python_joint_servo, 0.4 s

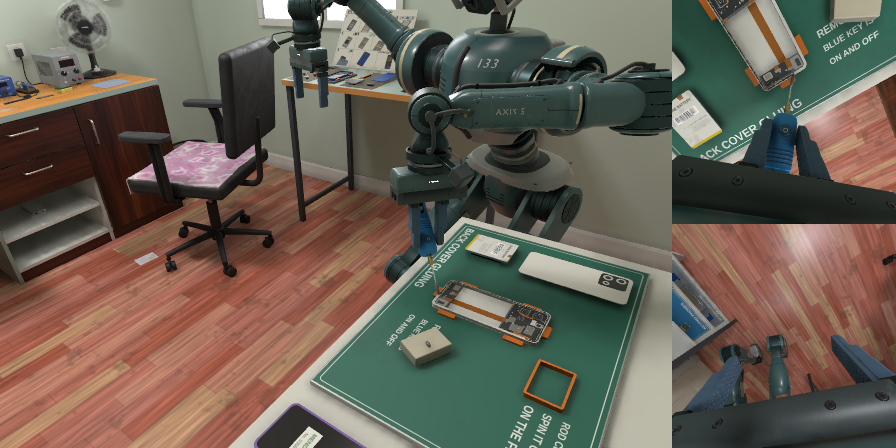R joints -26 135 40 108 -51 82 -138, 398 -252 193, 0 0 -100, 0 -100 0, 110. L joints 109 51 -106 92 97 -90 -74, 502 297 84, 4 9 -100, 92 -40 0, 29. Torso joints 253. Base. Camera 967 781 492, -45 -75 -49, -84 54 -5
right.servo_j([-0.452, 2.359, 0.702, 1.893, -0.883, 1.439, -2.416])
right.gripper.move(0.110)
left.servo_j([1.908, 0.884, -1.849, 1.612, 1.689, -1.575, -1.286])
left.gripper.move(0.029)
torso.move(0.253)
base.move(0.000, 0.000, 0.000)

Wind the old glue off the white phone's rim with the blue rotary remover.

left.servo_j([1.912, 0.902, -1.843, 1.660, 1.693, -1.580, -1.255])
left.gripper.move(0.000)
